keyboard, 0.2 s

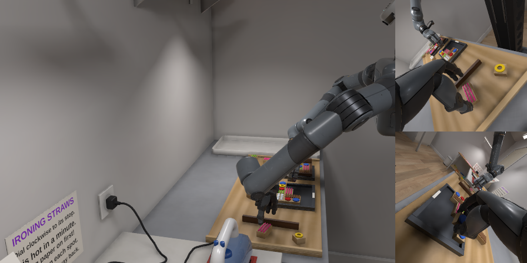R 394 634 1550, -19 97 -17, -26 -22 -94, 27, tips 16 26 123, 26 70 124, 6 69 124, -14 43 56. L 215 621 1185, -1 100 0, -54 0 -84, 71, tips 17 -3 123, 28 -91 125, 6 -90 125, -13 -40 66. Base. Camera 709, -1 26 97, 100 3 0

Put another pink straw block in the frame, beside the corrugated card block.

R> a1 f3 s1 x14 L> f4
